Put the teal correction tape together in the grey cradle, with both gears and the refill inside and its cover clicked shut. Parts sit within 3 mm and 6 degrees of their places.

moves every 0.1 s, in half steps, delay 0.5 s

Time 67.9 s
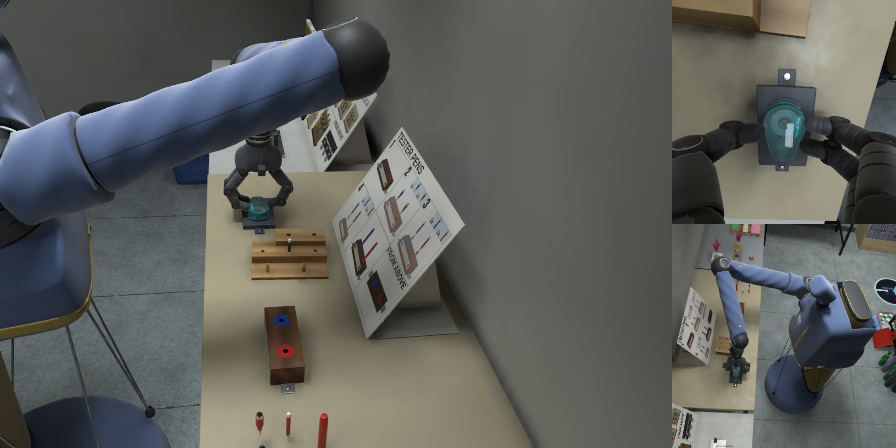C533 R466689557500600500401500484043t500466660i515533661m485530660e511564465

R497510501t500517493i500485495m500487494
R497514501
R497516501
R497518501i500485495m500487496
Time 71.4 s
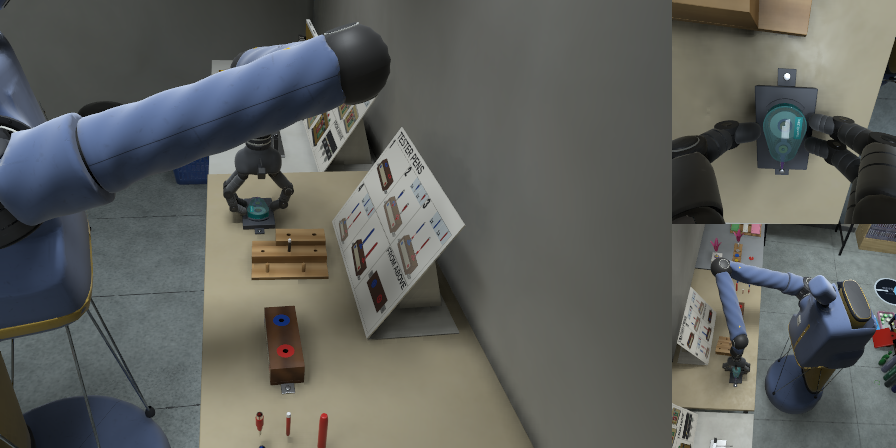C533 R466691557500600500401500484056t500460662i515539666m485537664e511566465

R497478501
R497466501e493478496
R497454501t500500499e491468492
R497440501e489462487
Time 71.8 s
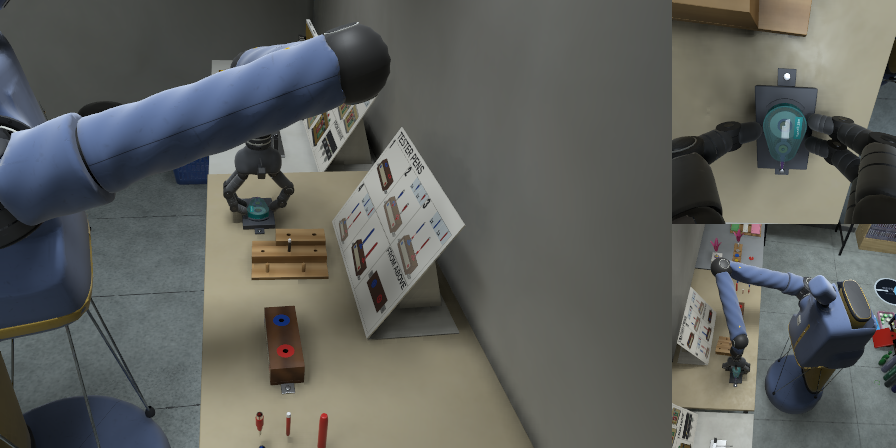C533 R466691557500600500401500484054t500461663i515538665m485538664e511566465

R499430502e487460483
R499426502e479446485
R498426503e466422486
R496434502e467430489
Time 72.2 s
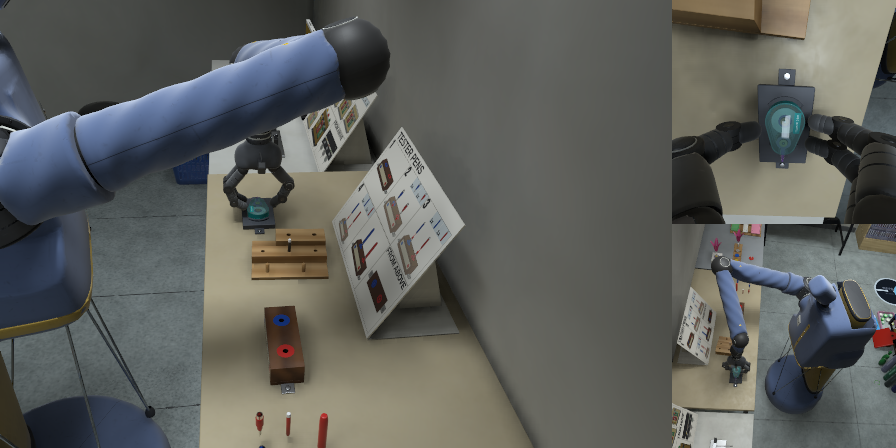C533 R466686557500600500401500484055t500461664i515538665m485538664e510563464

R497448501e480458490
R500472500
hold
hold
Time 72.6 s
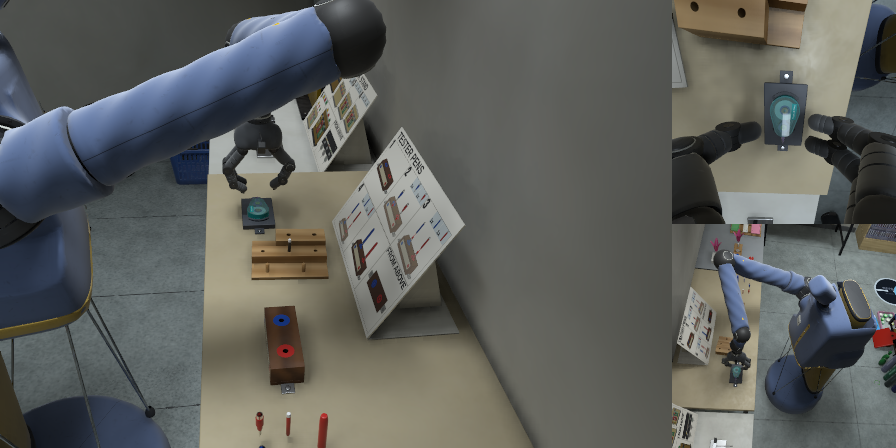C533 R466673556500600500401500484055t500461663i515538665m485538664e507552461

hold
R495498501
hold
hold
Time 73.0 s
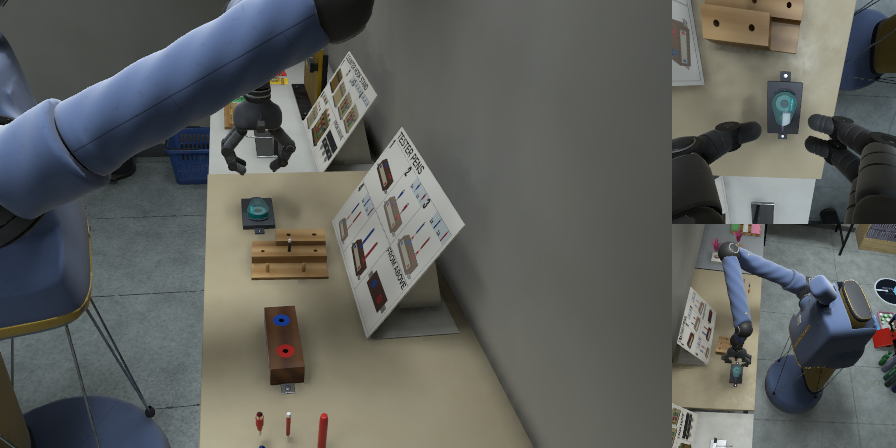C533 R466662557500600500401500484055t500461663i515538665m485538664e502541459

R496498502
hold
hold
hold
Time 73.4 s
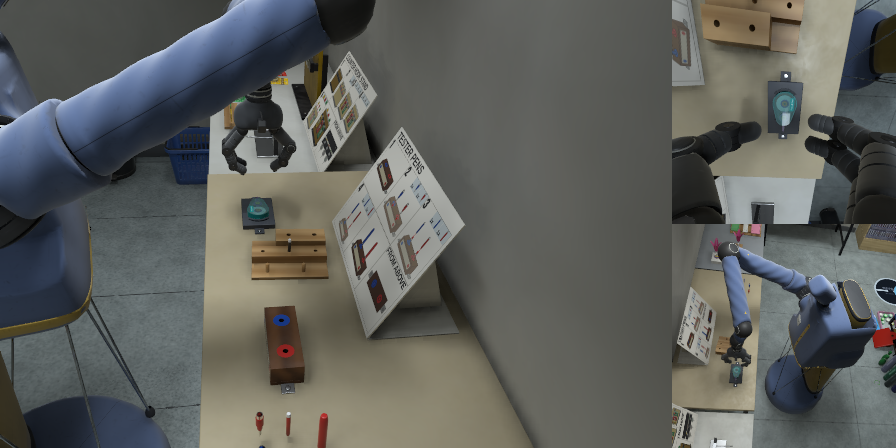C533 R466662557500600500401500484055t500461663i515538665m485538664e502541459

hold
hold
hold
hold
hold
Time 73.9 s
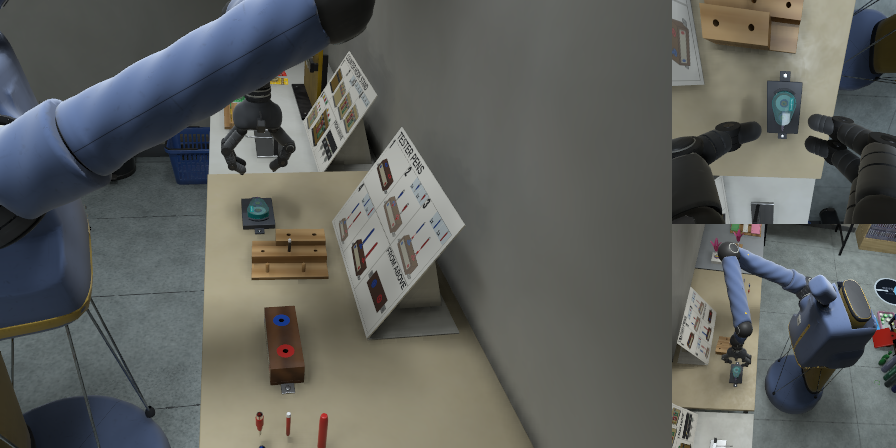C533 R466662557500600500401500484055t500461663i515538665m485538664e502541459

hold
hold
hold
hold
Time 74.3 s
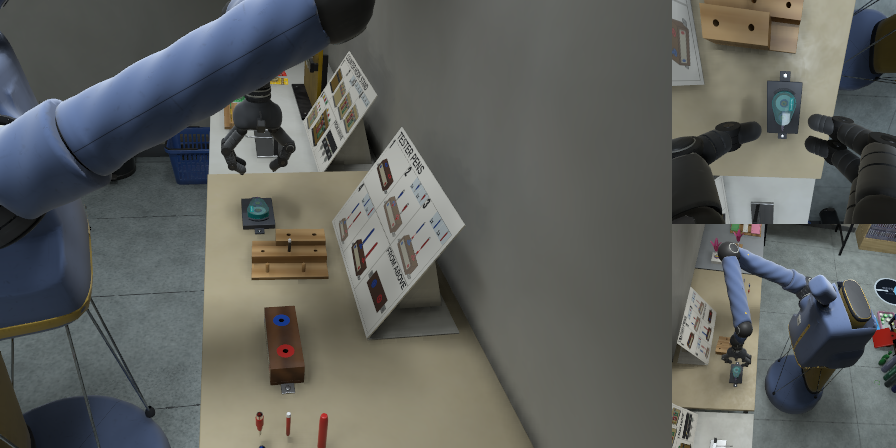C533 R466662557500600500401500484055t500461663i515538665m485538664e502541459

hold
hold
hold
hold
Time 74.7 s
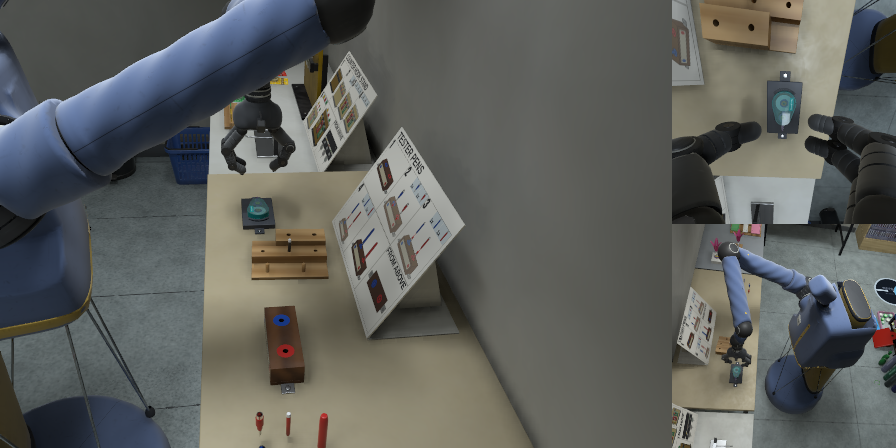C533 R466662557500600500401500484055t500461663i515538665m485538664e502541459

done
